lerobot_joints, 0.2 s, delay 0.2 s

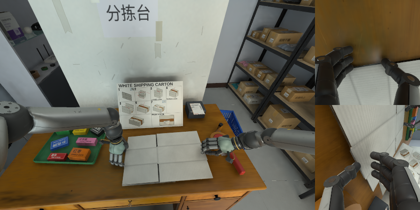R joints 77 78 -119 94 -14 32 47, 487 -349 54, 31 70 -65, 26 59 76, 21, tips 0 -24 146, 23 14 147, 0 14 147, -23 14 147. L joints 90 13 -125 79 -56 7 -46, 559 100 18, -1 1 -100, 92 -39 -1, 59, tips 0 39 145, 23 -38 147, 0 -38 147, -23 -39 147. Torso joints 767. Base. Head -11 40. Camera 138 -19 718, 75 -14 -65, -19 -98 0
{"right_j1.pos": 77.2, "right_j2.pos": 77.6, "right_j3.pos": -119.3, "right_j4.pos": 94.2, "right_j5.pos": -13.9, "right_j6.pos": 31.5, "right_j7.pos": 47.4, "right_grip.pos": 16, "right_thumb_x.pos": 0.0, "right_thumb_y.pos": -23.9, "right_thumb_z.pos": 146.4, "right_index_x.pos": 23.0, "right_index_y.pos": 14.5, "right_index_z.pos": 146.5, "right_middle_x.pos": 0.0, "right_middle_y.pos": 14.5, "right_middle_z.pos": 146.5, "right_ring_x.pos": -23.0, "right_ring_y.pos": 14.5, "right_ring_z.pos": 146.5, "left_j1.pos": 90.4, "left_j2.pos": 13.5, "left_j3.pos": -124.7, "left_j4.pos": 78.8, "left_j5.pos": -56.3, "left_j6.pos": 6.7, "left_j7.pos": -46.0, "left_grip.pos": 47, "left_thumb_x.pos": 0.0, "left_thumb_y.pos": 38.7, "left_thumb_z.pos": 144.7, "left_index_x.pos": 23.0, "left_index_y.pos": -38.0, "left_index_z.pos": 146.7, "left_middle_x.pos": 0.0, "left_middle_y.pos": -38.0, "left_middle_z.pos": 146.7, "left_ring_x.pos": -23.0, "left_ring_y.pos": -38.5, "left_ring_z.pos": 146.6, "t1.pos": 767.2, "forward.pos": 0.0, "left.pos": 0.0, "turn_left.pos": 0.0, "pan.pos": -11.0, "tilt.pos": 40.2}

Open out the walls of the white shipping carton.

{"right_j1.pos": 86.0, "right_j2.pos": 76.7, "right_j3.pos": -116.4, "right_j4.pos": 97.4, "right_j5.pos": -28.7, "right_j6.pos": 36.1, "right_j7.pos": 41.9, "right_grip.pos": 6, "right_thumb_x.pos": 0.0, "right_thumb_y.pos": -9.7, "right_thumb_z.pos": 143.1, "right_index_x.pos": 23.0, "right_index_y.pos": 14.8, "right_index_z.pos": 146.6, "right_middle_x.pos": 0.0, "right_middle_y.pos": 14.8, "right_middle_z.pos": 146.6, "right_ring_x.pos": -23.0, "right_ring_y.pos": 14.8, "right_ring_z.pos": 146.6, "left_j1.pos": 90.2, "left_j2.pos": 13.7, "left_j3.pos": -124.8, "left_j4.pos": 78.9, "left_j5.pos": -55.7, "left_j6.pos": 6.9, "left_j7.pos": -47.1, "left_grip.pos": 48, "left_thumb_x.pos": 0.0, "left_thumb_y.pos": 40.2, "left_thumb_z.pos": 144.9, "left_index_x.pos": 23.0, "left_index_y.pos": -38.7, "left_index_z.pos": 146.8, "left_middle_x.pos": 0.0, "left_middle_y.pos": -38.7, "left_middle_z.pos": 146.8, "left_ring_x.pos": -23.0, "left_ring_y.pos": -37.6, "left_ring_z.pos": 146.6, "t1.pos": 767.0, "forward.pos": 0.1, "left.pos": 0.1, "turn_left.pos": 0.0, "pan.pos": -11.0, "tilt.pos": 40.2}
